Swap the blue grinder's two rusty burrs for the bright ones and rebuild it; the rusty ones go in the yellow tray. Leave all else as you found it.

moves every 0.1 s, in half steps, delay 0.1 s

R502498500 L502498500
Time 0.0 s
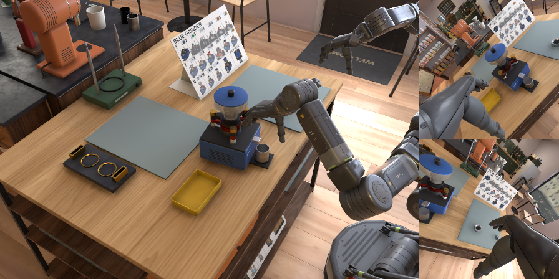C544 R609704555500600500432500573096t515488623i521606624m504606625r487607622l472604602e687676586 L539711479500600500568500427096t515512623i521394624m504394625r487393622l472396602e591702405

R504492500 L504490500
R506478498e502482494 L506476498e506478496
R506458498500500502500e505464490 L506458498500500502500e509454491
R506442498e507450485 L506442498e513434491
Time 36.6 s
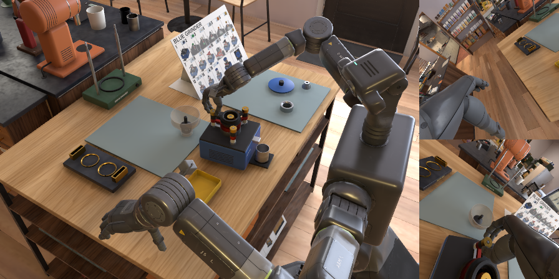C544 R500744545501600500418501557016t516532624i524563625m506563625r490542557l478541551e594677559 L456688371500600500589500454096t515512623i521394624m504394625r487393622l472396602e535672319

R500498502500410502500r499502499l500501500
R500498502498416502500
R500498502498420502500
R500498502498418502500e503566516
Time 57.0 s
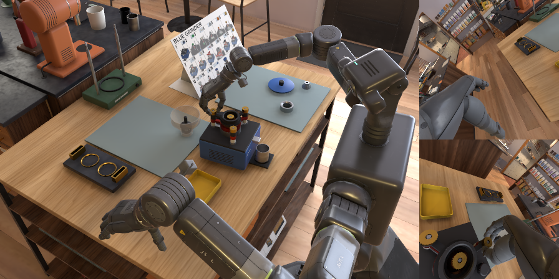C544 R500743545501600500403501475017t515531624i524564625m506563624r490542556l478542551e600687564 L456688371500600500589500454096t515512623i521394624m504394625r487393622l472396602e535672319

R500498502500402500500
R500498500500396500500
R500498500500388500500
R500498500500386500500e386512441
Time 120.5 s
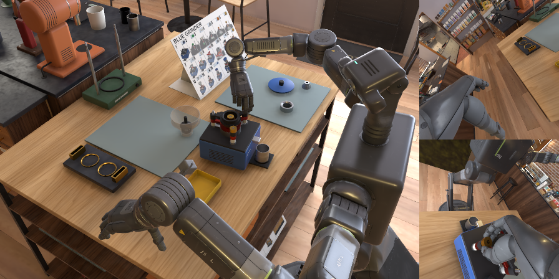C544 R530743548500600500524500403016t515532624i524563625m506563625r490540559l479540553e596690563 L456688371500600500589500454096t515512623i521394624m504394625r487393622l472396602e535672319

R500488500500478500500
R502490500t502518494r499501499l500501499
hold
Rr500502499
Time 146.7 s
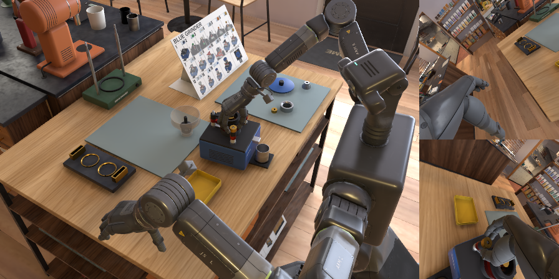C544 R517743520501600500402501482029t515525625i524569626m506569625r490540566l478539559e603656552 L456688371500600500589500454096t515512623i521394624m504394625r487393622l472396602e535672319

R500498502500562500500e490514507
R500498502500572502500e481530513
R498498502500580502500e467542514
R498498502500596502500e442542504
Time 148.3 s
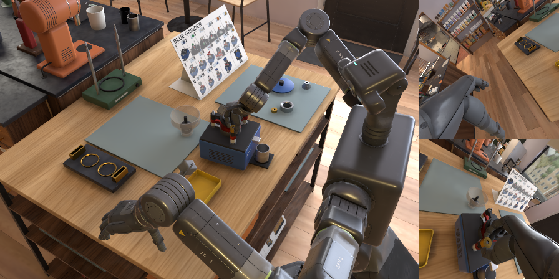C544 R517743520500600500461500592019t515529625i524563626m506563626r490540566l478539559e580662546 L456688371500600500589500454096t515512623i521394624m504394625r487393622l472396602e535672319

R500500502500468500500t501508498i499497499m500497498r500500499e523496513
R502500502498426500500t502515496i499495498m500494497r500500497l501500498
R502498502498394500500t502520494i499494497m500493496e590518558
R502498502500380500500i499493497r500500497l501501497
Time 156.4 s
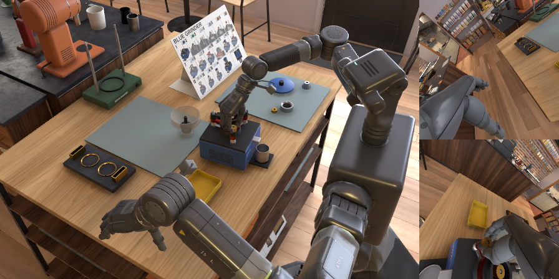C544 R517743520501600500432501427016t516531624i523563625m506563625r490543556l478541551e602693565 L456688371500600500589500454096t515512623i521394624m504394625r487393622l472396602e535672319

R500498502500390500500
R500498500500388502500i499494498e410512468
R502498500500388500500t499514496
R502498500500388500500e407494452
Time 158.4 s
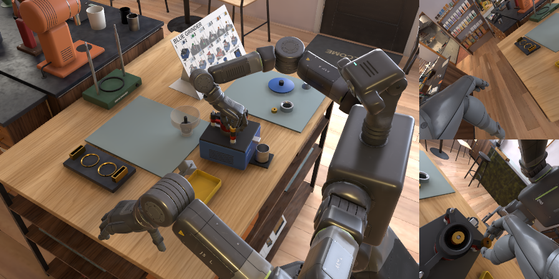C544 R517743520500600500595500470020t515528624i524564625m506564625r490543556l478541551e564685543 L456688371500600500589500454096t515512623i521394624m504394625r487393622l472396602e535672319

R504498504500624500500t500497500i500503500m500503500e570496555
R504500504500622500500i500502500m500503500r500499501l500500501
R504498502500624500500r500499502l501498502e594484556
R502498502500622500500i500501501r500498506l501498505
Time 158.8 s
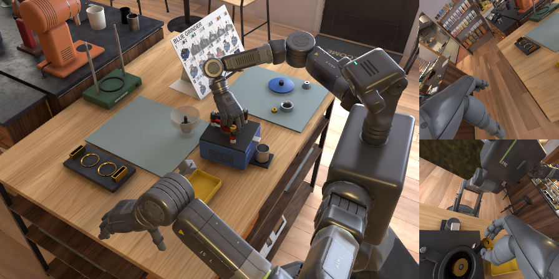C544 R517743520500600500534500406027t515526624i524567625m506568625r490542556l478541551e581684556 L456688371500600500589500454096t515512623i521394624m504394625r487393622l472396602e535672319

R504498502500622502500r500499504l500499504e601476541
R504498502500622502500l500499503
R504498502500620502500i500501500r500500502l500500502e589454516
R502498502500606502500
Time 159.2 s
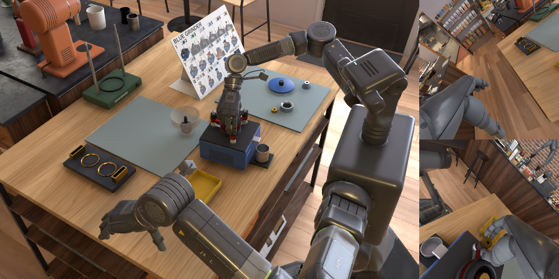C544 R517743520501600501464501407028t515525624i524568626m506568625r490541561l478539556e596681561 L456688371500600500589500454096t515512623i521394624m504394625r487393622l472396602e535672319

R502498500500592502500r500500502l501500502e541426483
R500498500500582502500r500500502
R500498500500568502500r500500502l500500502
R502498500500556502500r500500502e493420454
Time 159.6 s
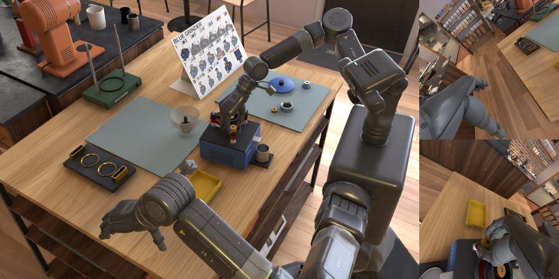C544 R517743520501600500414501449028t515525624i524569625m506568625r490541563l479539558e605667559 L456688371500600500589500454096t515512623i521394624m504394625r487393622l472396602e535672319

R504498502500552500500l500500501e492446464
R504498502500552500500r500499501e493470478
R502500502500558498500r500499501e490496495
R500500502500566500500e486516507
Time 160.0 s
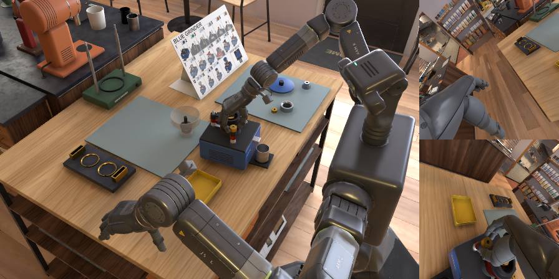C544 R517743520500600500401500488028t515525624i524569625m506568625r490540566l478539560e603656552 L456688371500600500589500454096t515512623i521394624m504394625r487393622l472396602e535672319

R498500502500572500500e479532515
R498498502500580502500e465542514
R498496502500598502500e440548508
R500498502500614500500e415534486
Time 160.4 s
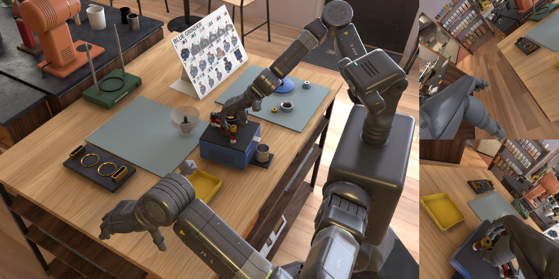C544 R517743520501600500405501531028t515525624i524569625m506568625r490540566l478539560e600661554 L456688371500600500589500454096t515512623i521394624m504394625r487393622l472396602e535672319

R500500502500620500500
R500500500500620500500
R502500500500622498500e403492432
R502500500500622498500e415492431
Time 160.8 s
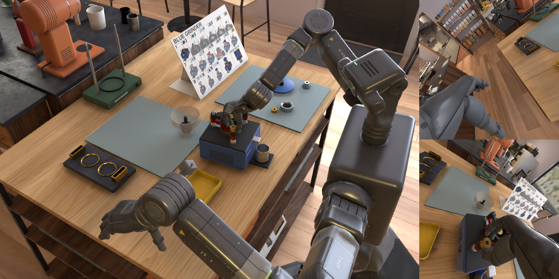C544 R517742520499600499464500593028t515525624i524569625m506568625r490540566l478539560e578665546 L456688371500600500589500454096t515512623i521394624m504394625r487393622l472396602e535672319

R502500502500624498500e425498435
R502500502500622498500
R502500500500622498500e447522459
R502500500500604498500e464514468
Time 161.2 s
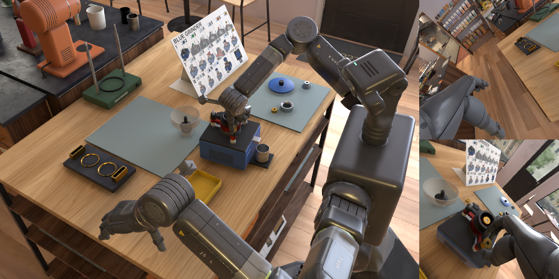C544 R517742520499600500536500593028t515525624i524569625m506568625r490540566l478539560e568665537 L456688371500600500589500454096t515512623i521394624m504394625r487393622l472396602e535672319

R502498500500562500500
hold
hold
hold
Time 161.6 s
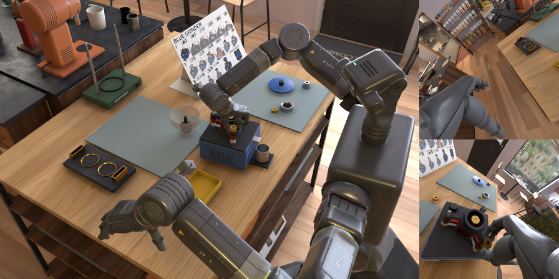C544 R517743520500600500575500566028t515525624i524569625m506568625r490540566l478539560e563667533 L456688371500600500589500454096t515512623i521394624m504394625r487393622l472396602e535672319

R502500502t500502500i500498500m500499500
R502500502500498500500t500505500i500492500m500493500
R502500502500496500500t500505500i500492500m500490500
R502498502500490500500t500501500m500495500
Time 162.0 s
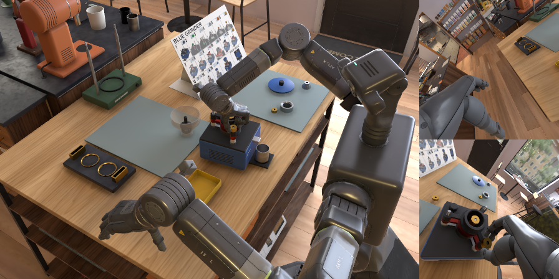C544 R517743520500600500574500567024t515527625i524566626m506566625r490540566l478539560e563667533 L456688371500600500589500454096t515512623i521394624m504394625r487393622l472396602e535672319

R502498502500456500500t500502500i500499500m500500499
R502498502500418500500t500509498i499497499m500498498r500500499l501500499e525478512
R502498500500394500500t501515496i499494498m500495498r500500497l501500497
R502498502500388500500t501518494i498491497m500493497e548472531
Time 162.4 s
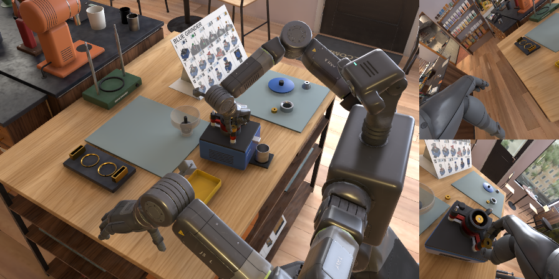C544 R517743520500600500545500589018t516529625i524562626m506562625r490540565l479539559e568664536 L456688371500600500589500454096t515512623i521394624m504394625r487393622l472396602e535672319

R502496502500390500500r500500497l501500497
R502496502500390500500t500517495i498491497m499492497r500500497
R502496502498388500500r500500497l501500498e578496555
R502496502498388500500r500500497l500500498
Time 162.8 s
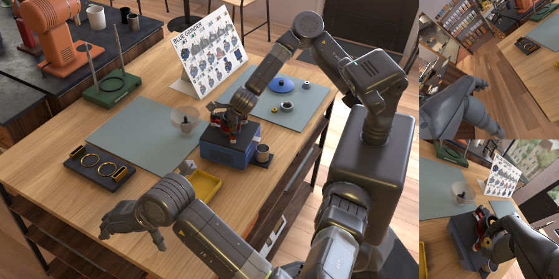C544 R517743520501600500471500596016t516530624i523562625m506561625r490540561l479539555e580662545 L456688371500600500589500454096t515512623i521394624m504394625r487393622l472396602e535672319

R504498502498390502500e592516562
R504498502498390502500r500501497l500501498e595540566
R504498502500394502500e590554562
R502498502500398500500
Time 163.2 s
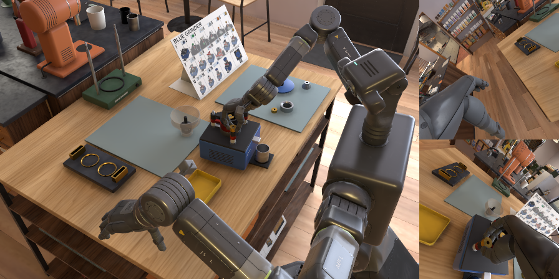C544 R517743520501600500413500550016t517531624i523562625m505561625r490540558l479540553e598668557 L456688371500600500589500454096t515512623i521394624m504394625r487393622l472396602e535672319

R502498504498408500500t498516495i499490497r500501499l500501499
R502498504498416500500
R502498504498424502500
R502498502498426500500m501492497r499501499l500501499e517540517
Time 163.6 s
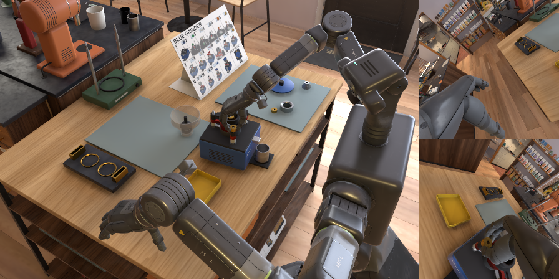C544 R517743520500600501401501490015t516531624i524561625m505561625r490541557l479541552e607674562 L456688371500600500589500454096t515512623i521394624m504394625r487393622l472396602e535672319

R500498504498428500500e505564520
R500498504498426500500e491582519
R502498504498418500500e477588514
R502498504498408498500
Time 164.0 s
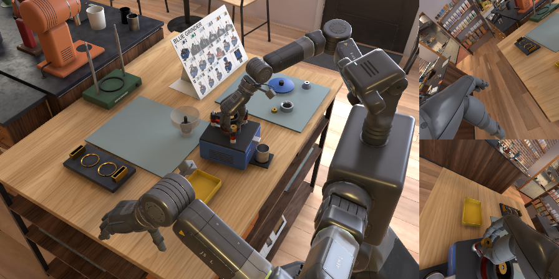C544 R517743520500600501418500443016t515531624i524561625m506562625r490542556l478542551e606688566 L456688371500600500589500454096t515512623i521394624m504394625r487393622l472396602e535672319

R502498504498398498500
R500498502498392500500
R500500502498390500500e408516470
R502500502500388500500
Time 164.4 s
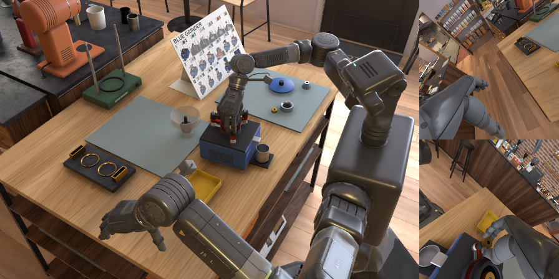C544 R517742520499600500473500404016t514531624i524561625m506562625r490542556l478542551e593696563 L456688371500600500589500454096t515512623i521394624m504394625r487393622l472396602e535672319

R502498500500414498500
R502500500500454498500
hold
R502498502
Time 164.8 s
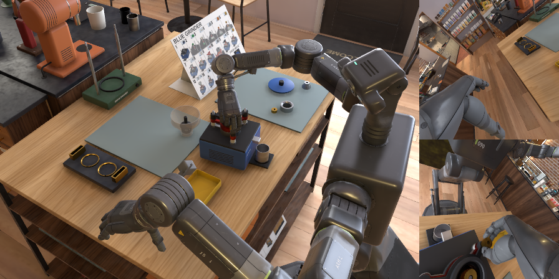C544 R517743520500600499520499402016t514531624i524561625m507562625r490542556l478542551e583697558 L456688371500600500589500454096t515512623i521394624m504394625r487393622l472396602e535672319

hold
Rt501511497i498494498m500494498r500501500
Rt500503499i500498499m500498499
R502498502500502500500t500499500i500501500m500501500r500499500
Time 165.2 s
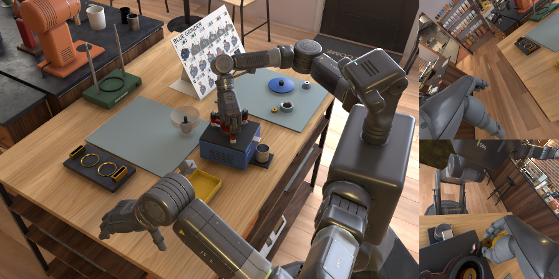C544 R517743520500600500521500402016t514530624i524561625m507562625r490542556l478542551e583697558 L456688371500600500589500454096t515512623i521394624m504394625r487393622l472396602e535672319

R502498502500504500500t500499500i500501500m500502500r500499500
R502498502500514500500t500499500i500502500m500502500
R502498502500550500500t500498500i500502500m500502500e539490519
R502498502502588500500t500494500i500507500m500506500r500500502l500499501
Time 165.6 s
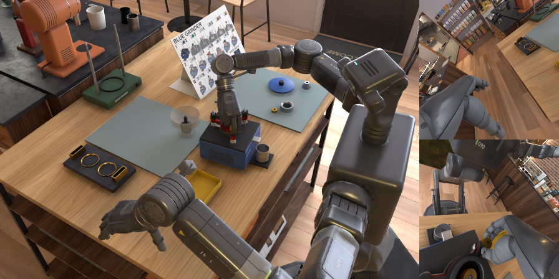C544 R517743520500600500514500401021t514528624i525563626m507565625r490542556l478542551e586696560 L456688371500600500589500454096t515512623i521394624m504394625r487393622l472396602e535672319

R504498502500608500500t500495500i499507500r500500504l500498504
R504498500498604502500t501497500i499504500r500499503l501497504
R504498500498568502500t501500500r500499506l501499505
hold
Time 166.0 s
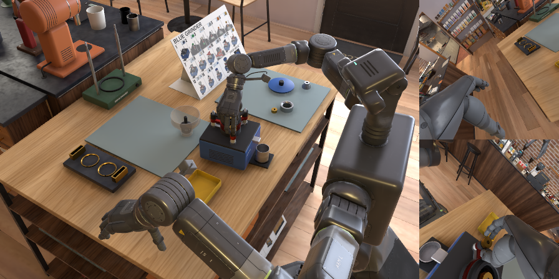C544 R517743520501600500456501410032t514523624i524570626m507570626r490541560l478540554e598694564 L456688371500600500589500454096t515512623i521394624m504394625r487393622l472396602e535672319

Rr500500504l500500503
Rr500500502
R500498502r500500502l500500502
Re502492500
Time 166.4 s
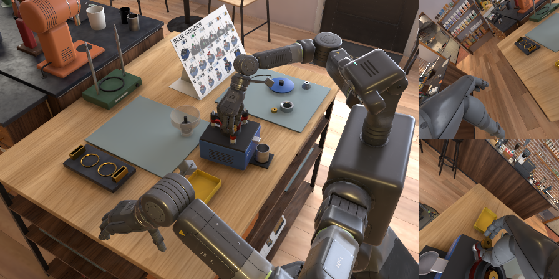C544 R517743520500600500445500417031t515524624i524570626m507570626r490540565l478539558e601694565 L456688371500600500589500454096t515512623i521394624m504394625r487393622l472396602e535672319

hold
hold
R502502502t500504500i500496500m500496500
R500502502t500509500i500490500m500490500
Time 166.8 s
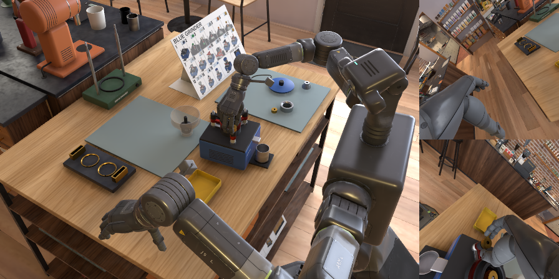C544 R517742520500600500445500417031t515524624i524570626m507570626r490540566l478539560e601693565 L456688371500600500589500454096t515512623i521394624m504394625r487393622l472396602e535672319

Rt500503499i500498499m500498499
Rt501509498i499496499m500496498r500500498l501500499
Rt501516495i499493498m499493497r500500497l501500497
R502500502500496500500t502520494i499490498m499490497r500500497
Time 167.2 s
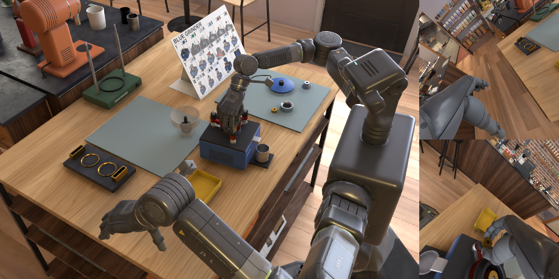C544 R517743520500600500445500416019t515530624i523564625m507564625r490540565l479539559e601693565 L456688371500600500589500454096t515512623i521394624m504394625r487393622l472396602e535672319

R502498502500484500500i499491497r500500497l501500497
R500498500500472500500t501518494i498491497r500500497
R500498500500464500500r500500497l500500498
R500498500500460500500r500500497l500500498
